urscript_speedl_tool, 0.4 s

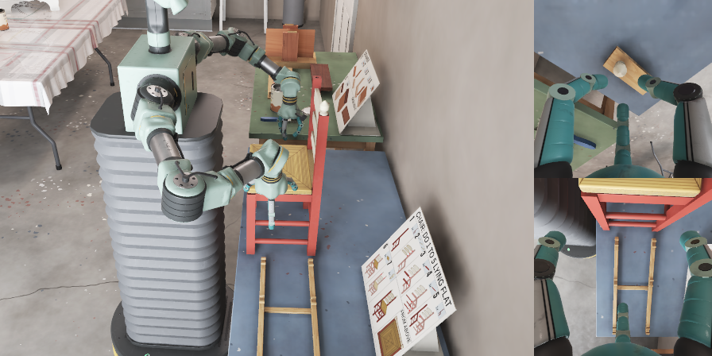R 35 919 1260, 3 89 45, 88 19 -43, 142, tips 0 -82 146, 71 41 146, -70 41 147. L 116 1106 1998, 0 100 -1, -36 -1 -93, 44, tips 0 30 146, 26 -15 147, -26 -15 146. Base. Camera 1244, 1 56 83, 100 -2 0

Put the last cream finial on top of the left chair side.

speedl(in_tool([0.000, 0.000, 0.000, 0.00, 0.00, 0.00]), a=5) # right
rq_move(0) # right
set_thumb([0.000, 0.000, 0.000]) # right
set_index([0.000, 0.000, 0.000]) # right
set_middle([0.000, 0.000, 0.000]) # right
speedl(in_tool([-0.006, -0.011, 0.045, 0.00, 0.00, 0.00]), a=5) # left
rq_move(175) # left
set_thumb([0.000, 0.000, 0.000]) # left
set_index([0.000, 0.000, 0.000]) # left
set_middle([0.000, 0.000, 0.000]) # left
set_base([0.000, 0.000, 0.000])
